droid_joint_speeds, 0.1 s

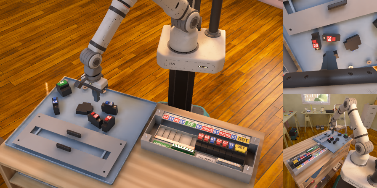R joints 36 39 95 0 46 -14, 522 -339 958, 0 0 -100, -38 -93 0, 0. Torso joints 556. Base. Camera 1563 72 2003, -72 -14 -68, -18 98 -2

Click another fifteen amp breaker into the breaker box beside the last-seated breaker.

[0.17, -0.16, 0.23, 0.29, -0.36, -0.54, 0.99, 0.000, 0.000, 0.000, 0.00]
